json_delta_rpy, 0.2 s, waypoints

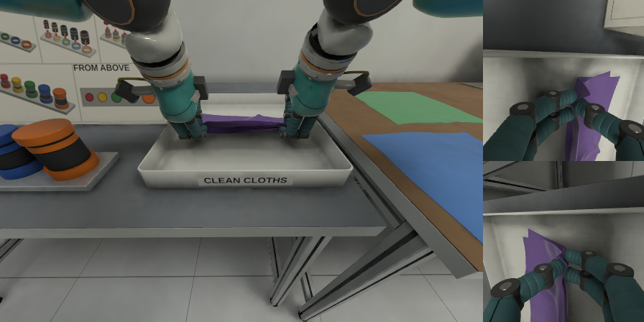R 503 -99 31, 51 1 -86, -86 -2 -51, 0, tips 0 -7 143, 12 9 146, -12 7 144. L 494 93 25, 50 0 -86, 86 1 50, 0, tips 0 20 143, 12 7 143, -12 7 143. Base. Head 0 40. Camera 190 0 197, 77 0 -64, 0 -100 0

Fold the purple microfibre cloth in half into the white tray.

{"right": {"position": {"x": 0.1, "y": 0.2, "z": 0.1}, "thumb": {"thumb_x": 0.0, "thumb_y": 2.5, "thumb_z": -1.5}, "index": {"index_x": 0.0, "index_y": -3.5, "index_z": -2.0}, "middle": {"middle_x": 0.0, "middle_y": -0.5, "middle_z": -1.0}}, "left": {"position": {"x": 0.0, "y": 0.0, "z": -0.2}, "rotation": {"roll": 0.0, "pitch": 0.1, "yaw": 0.0}, "thumb": {"thumb_x": 0.0, "thumb_y": -4.5, "thumb_z": -1.0}, "index": {"index_x": 0.0, "index_y": -5.0, "index_z": 0.5}, "middle": {"middle_x": 0.0, "middle_y": -5.0, "middle_z": 0.5}}, "base": {"forward": 0.0, "left": 0.1, "turn_left": 0.0}}
